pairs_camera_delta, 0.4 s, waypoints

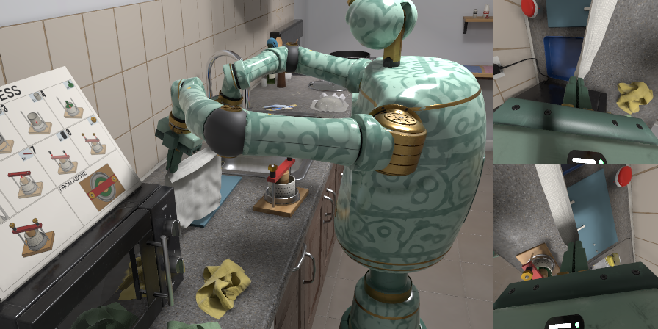R -81 -70 1401, -26 81 53, -83 -47 32, 2. L -192 6 1224, -27 81 52, 83 47 -30, 2. Base. Camera 726, -4 -92 -39

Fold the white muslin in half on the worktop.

R: position x=+19 y=+38 z=+5 rotation rx=-0.4 ry=+0.4 rz=+0.1 grip=-2 | L: position x=+19 y=+38 z=+5 rotation rx=-0.3 ry=+0.5 rz=-0.1 grip=-2 | base forward=+0 left=+0 turn_left=+0.0
